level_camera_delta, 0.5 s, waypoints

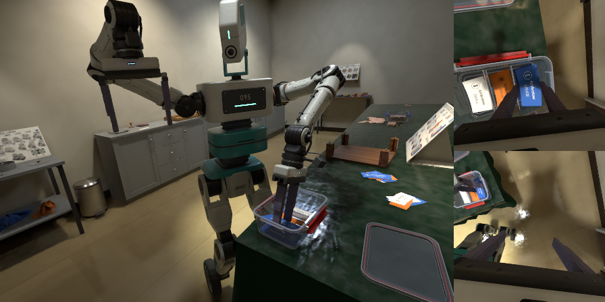R -236 86 577, 0 100 0, -93 0 -37, 128. L 142 408 560, -23 95 -23, -66 -32 -68, 59. Base. Camera 464, -2 30 95, 100 8 0

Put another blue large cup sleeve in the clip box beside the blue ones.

R500500500 L500500500500500500515 B500500500
